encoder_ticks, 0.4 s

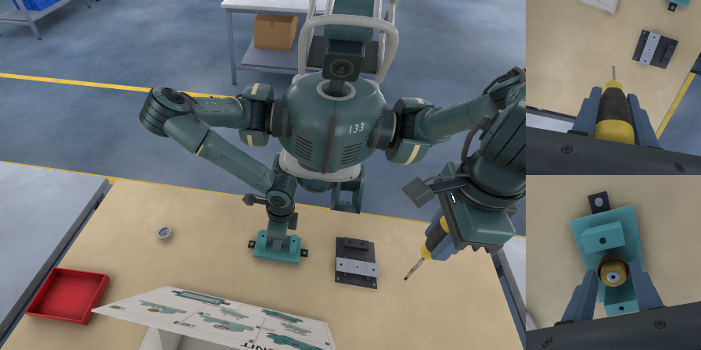R joints 127 27 -125 127 -71 59 -5, 329 -100 60, 0 0 -100, -100 0 0, 38. L joints 145 17 -127 60 -38 105 126, 479 159 380, -1 0 -100, -100 -5 1, 29. Torso joints 331. Base. Camera 758 -59 790, -66 -13 -74, -18 98 -1
3489,2360,620,3496,1235,2723,1985,38,3697,2239,606,2734,1613,3242,3478,29,331,0,0,2048

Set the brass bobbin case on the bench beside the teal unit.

3492,2362,624,3496,1240,2727,1984,0,3697,2240,606,2734,1613,3242,3478,0,332,0,0,2048
